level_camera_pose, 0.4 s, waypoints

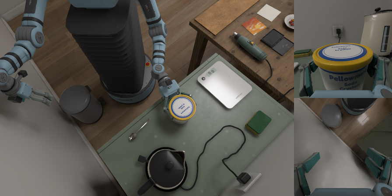R -565 744 296, 0 100 0, 100 0 -9, 120. L 93 793 244, 47 0 -88, -88 3 -47, 105. Camera 874, -8 93 37, 100 8 0
R359686324500600500600500491120 L523698311547500412412503453105

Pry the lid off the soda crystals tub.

L522700311547514413412495452096
